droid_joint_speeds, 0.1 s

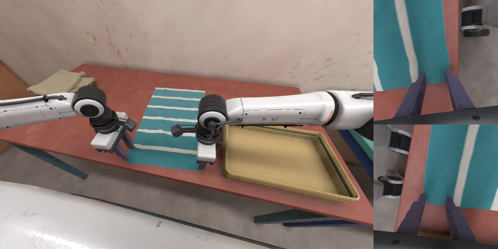R joints 90 13 -100 108 -93 80 -1, 353 2 833, 0 0 -100, 99 10 0, 40. L joints 72 74 -83 131 80 -85 -27, 328 294 831, -1 0 -100, -99 -10 1, 40. Torso joints 323. Base. Head 12 50. Camera 145 16 1288, 63 13 -77, 21 -98 0

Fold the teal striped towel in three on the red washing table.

[-0.09, -0.03, -0.08, -0.05, -0.10, -0.07, 0.00, 0.69, -0.11, -0.04, -0.07, -0.05, -0.13, 0.11, 0.01, 0.69, 0.000, 0.000, 0.000, 0.00, 0.00, 0.00]
